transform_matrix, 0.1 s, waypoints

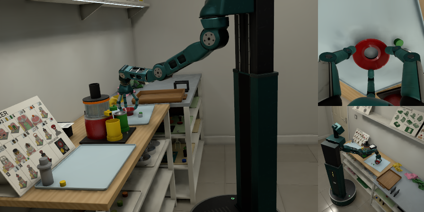R 453 -504 831, 0 -1 -100, -8 100 -1, 81, tips 0 -50 152, 41 24 152, -42 24 152. Base. Camera 659 1332 1320, -21 -94 -26, -97 24 -9
matrix: -0.997 -0.077 0.004 0.453 -0.077 0.997 -0.007 -0.504 -0.003 -0.007 -1.000 0.831; gripper: 0.081; thumb: 0.000 -0.050 0.152; index: 0.041 0.024 0.152; middle: -0.042 0.024 0.152
base: 0.000 0.000 0.000

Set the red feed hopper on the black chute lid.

matrix: -0.997 -0.077 0.004 0.452 -0.077 0.997 -0.003 -0.504 -0.004 -0.003 -1.000 0.827; gripper: 0.064; thumb: 0.000 -0.043 0.151; index: 0.032 0.019 0.151; middle: -0.033 0.019 0.151
